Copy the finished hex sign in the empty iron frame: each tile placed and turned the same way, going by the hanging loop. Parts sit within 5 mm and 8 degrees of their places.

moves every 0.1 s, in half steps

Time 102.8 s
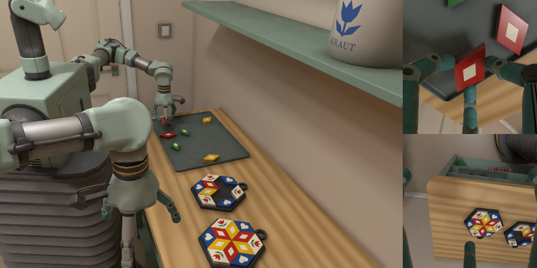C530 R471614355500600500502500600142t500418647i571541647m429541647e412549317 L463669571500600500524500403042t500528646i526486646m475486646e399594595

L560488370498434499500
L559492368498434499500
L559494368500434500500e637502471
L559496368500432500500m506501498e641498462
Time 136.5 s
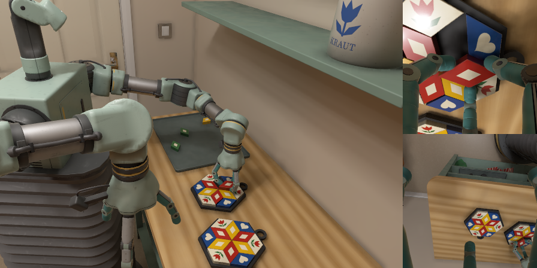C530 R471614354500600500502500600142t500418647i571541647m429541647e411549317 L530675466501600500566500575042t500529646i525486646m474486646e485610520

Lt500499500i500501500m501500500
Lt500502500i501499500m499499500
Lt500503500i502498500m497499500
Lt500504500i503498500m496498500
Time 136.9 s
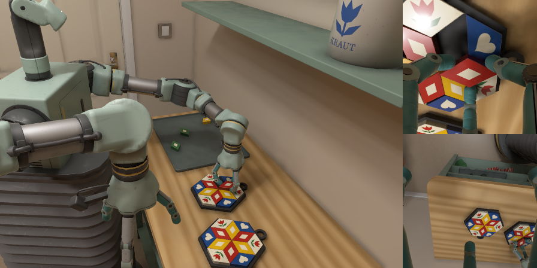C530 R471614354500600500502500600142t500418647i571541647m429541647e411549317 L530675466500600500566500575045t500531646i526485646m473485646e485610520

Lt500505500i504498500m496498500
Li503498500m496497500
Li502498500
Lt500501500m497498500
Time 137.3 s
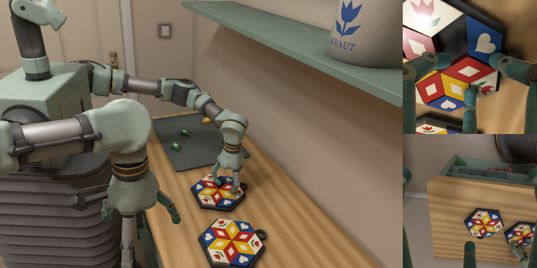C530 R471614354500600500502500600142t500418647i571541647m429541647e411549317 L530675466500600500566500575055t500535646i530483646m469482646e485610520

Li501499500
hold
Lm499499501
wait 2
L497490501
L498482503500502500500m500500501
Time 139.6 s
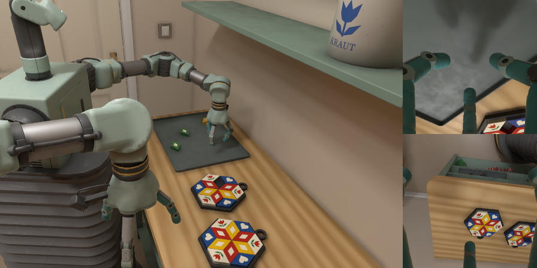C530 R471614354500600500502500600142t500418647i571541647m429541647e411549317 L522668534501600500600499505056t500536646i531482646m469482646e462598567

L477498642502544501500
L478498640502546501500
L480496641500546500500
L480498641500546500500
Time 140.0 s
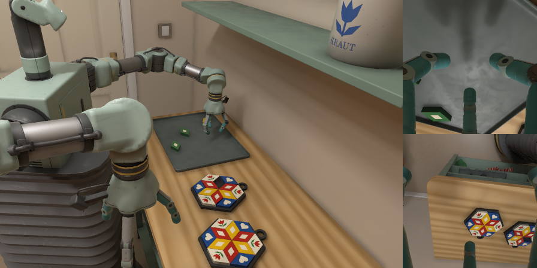C530 R471614354500600500502500600142t500418647i571541647m429541647e411549317 L519668556500600500598500480056t500536646i531482646m469482646e453596575

L478498640501544498500
L478500640501544498500
L478502640501544498500
L479504638500546500500
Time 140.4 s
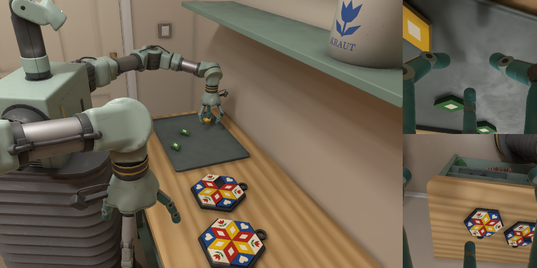C530 R471614354500600500502500600142t500418647i571541647m429541647e411549317 L516669579501600500590499457056t500536646i531482646m469482646e447596580

L480508625502544501500
L484510607502542501500
L487514578501534498500
L491516555501526498500
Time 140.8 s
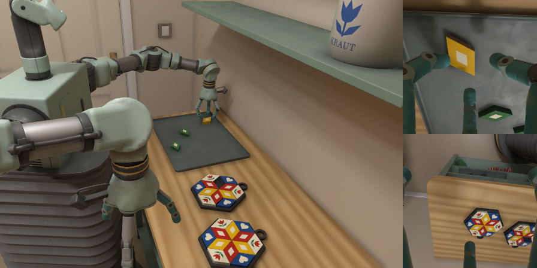C530 R471614355500600500502500600142t500418647i571541647m429541647e411549317 L514671595500600499579500439056t500536646i531482646m469482646e446597580

L493512531
hold
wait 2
L497498498
hold
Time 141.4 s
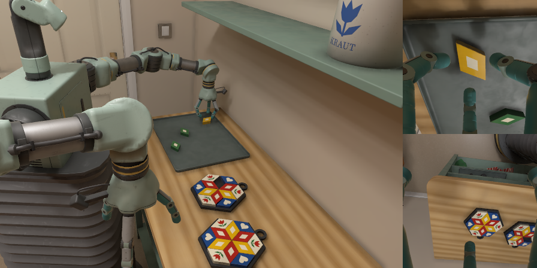C530 R471614355500600500502500600142t500418647i571541647m429541647e411549317 L514672598501600500576499435056t500536646i531482646m469482646e446598580

L498504496
L499516495
L500528493500502500500
L501534494
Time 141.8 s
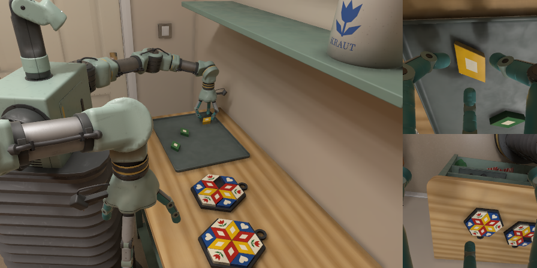C530 R471614355500600500502500600142t500418647i571541647m429541647e411549317 L514675598501600500576500435056t500536646i531482646m469482646e447599580

L499528497
L498518499
hold
hold
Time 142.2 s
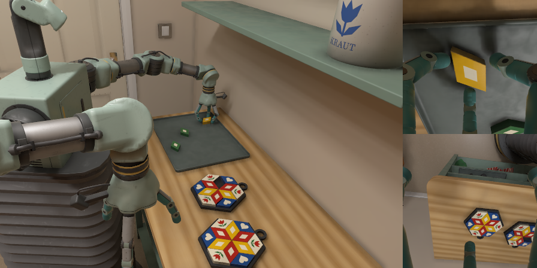C530 R471614355500600500502500600142t500418647i571541647m429541647e411549317 L514679598500600500576500434056t500536646i531482646m469482646e448601579

Lt500492500i493504500m507504500
Lt500488500i490506500m510506500
Lt500489500i490506500m510506500
Lt500499499i498501499m502501499
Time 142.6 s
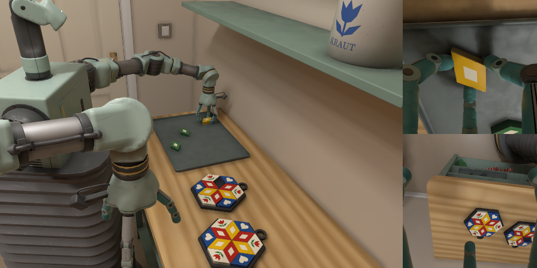C530 R471614354500600500502500600142t500418647i571541647m429541647e411549317 L514679598501600500576499435043t500529647i526485647m475485647e448601579

Lt500497497i494504497m505503497
hold
Lt500492498i493505498m506504498
hold
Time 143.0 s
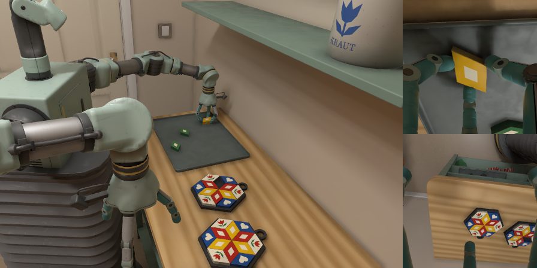C530 R471614355500600500502500600142t500418647i571541647m429541647e411549317 L514679598500600500576500434042t500529646i525485646m476485646e448601579

Li494505498
Lm506505499
hold
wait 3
L499496495
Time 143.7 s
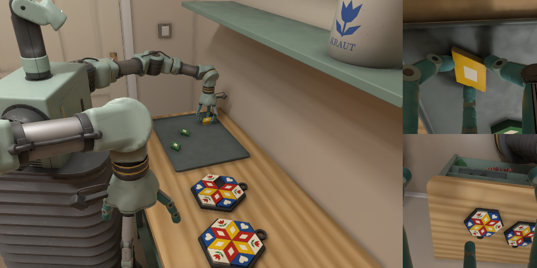C530 R471614355500600500502500600142t500418647i571541647m429541647e411549317 L514679598500600500576500435041t500529647i525485646m476485647e448601579

Lt500493498i494507497m505505497
hold
hold
hold
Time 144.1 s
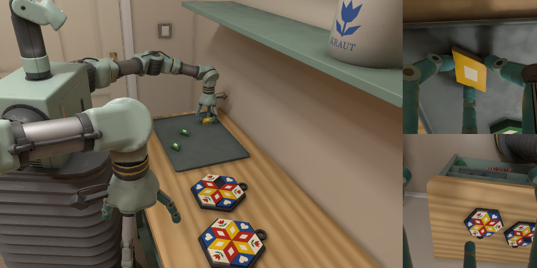C530 R471614355500600500502500600142t500418647i571541647m429541647e411549317 L514679597500600500576500434041t500529647i525486646m476486646e448601579

L497478498
L498460496
L498450487500498500500
L499454474500494500500i495506498m504505498
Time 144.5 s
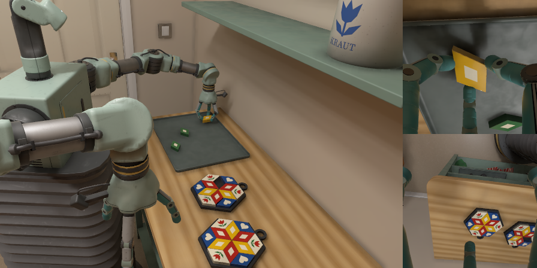C530 R471614355500600500502500600142t500418647i571541647m429541647e411549317 L514675597501600500576499435041t500529647i525486646m476486646e447599580

L500462449500490500500
L502468425500488500500
L505474396500486500500
L506478374500486500500
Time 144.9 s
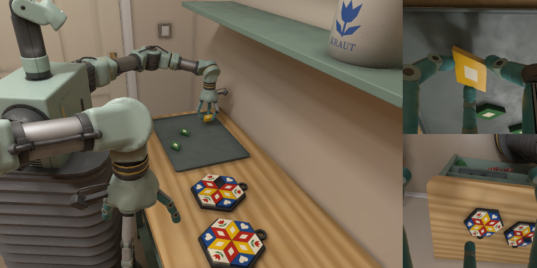C530 R471614355500600500502500600142t500418647i571541647m429541647e411549317 L515670587501600500579500439041t500529647i525486646m476486646e445596581

L507484361500484500500
L509488354500484500500
L507492353500484500500
L508494352500484500500
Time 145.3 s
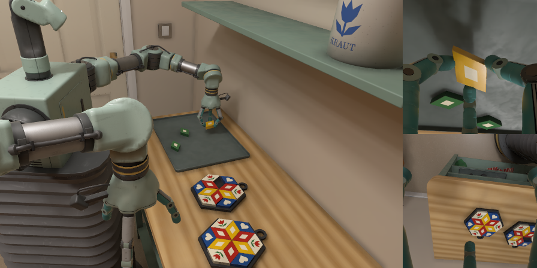C530 R471614354500600500502500600142t500418647i571541647m429541647e411549317 L516668565501600500584500446041t500529647i525486646m476486646e448596579

L507496353500484500500
L508496352497484501500m503506499
L507496353497484501500
L507498353497486501500
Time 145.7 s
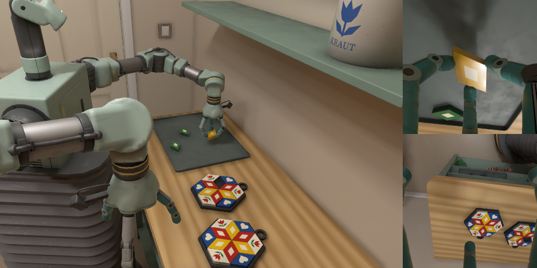C530 R471614354500600500502500600142t500418647i571541647m429541647e411549317 L518668541500600500589500454042t500529647i525486646m475486646e455597573

L509498354500486500500
L509498354500486500500
L509496354500484500500
L508496356498484499500
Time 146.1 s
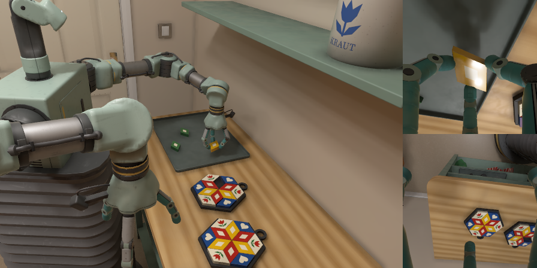C530 R471614354500600500502500600142t500418647i571541647m429541647e411549317 L519668518500600500592500461042t500529647i525486646m475486647e466598563

L509498354498484499500
L507500353498484499500
L507502353500484500500
L507504358500484500500
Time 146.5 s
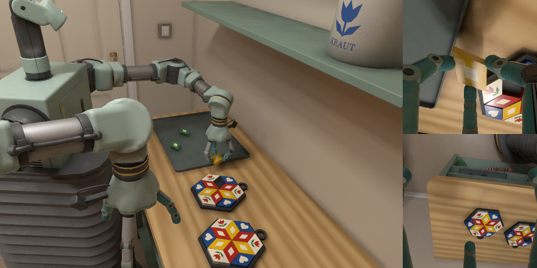C530 R471614354500600500502500600142t500418647i571541647m429541647e411549317 L521668495500600500595500470042t500529647i525486646m475486647e476600549

L506508371500486500500
L505510389498486499500
L504514419498488499500
L503516444498490499500
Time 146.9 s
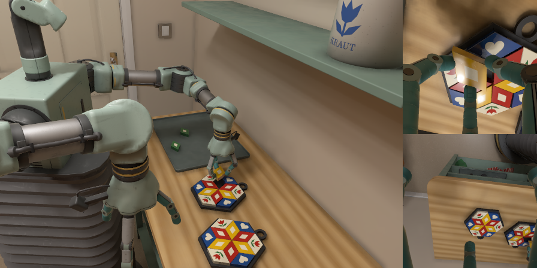C530 R471614354500600500502500600142t500418647i571541647m429541647e411549317 L522670476500600500597500477042t500529647i525486646m475486647e482603534

L499512469
hold
hold
hold
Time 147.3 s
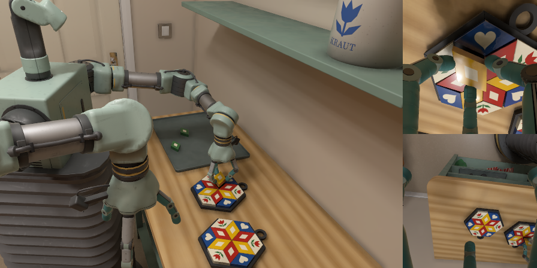C530 R471614354500600500502500600142t500418647i571541647m429541647e411549317 L522672471500600500598500480042t500529647i525486646m475486647e483604530

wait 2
L498498503
L497498505
L499498506
hold
L498498503
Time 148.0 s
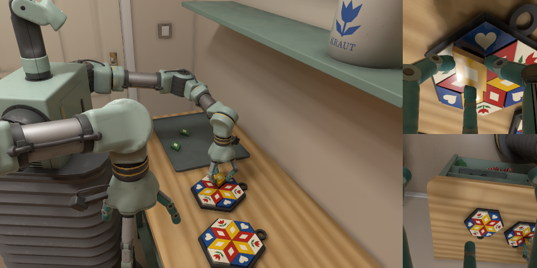C530 R471614354500600500502500600142t500418647i571541647m429541647e411549317 L522672472500600500598500480042t500529647i525486646m475486647e483604531

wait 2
L499502502
L499506502500502500500
L499510502
L499512502
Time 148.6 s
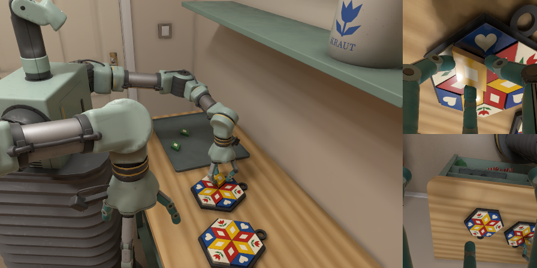C530 R471614354500600500502500600142t500418647i571541647m429541647e411549317 L522673472500600500598500479042t500529647i525486646m475486647e483605530

L497510501
L497508501
hold
L497500501
